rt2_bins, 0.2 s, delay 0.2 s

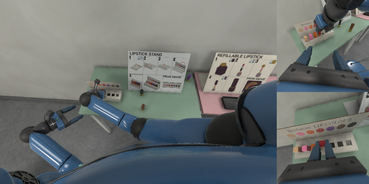R 574 124 90, 63 -23 -74, -33 -94 0, 18. L 438 282 128, 50 -74 -45, -86 -48 -18, 69. Base. Camera 96 -16 797, 50 -13 -86, -24 -97 0

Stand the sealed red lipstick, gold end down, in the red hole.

0 128 128 123 128 128 128 166 128 128 128 128 128 128 68 128 128 128
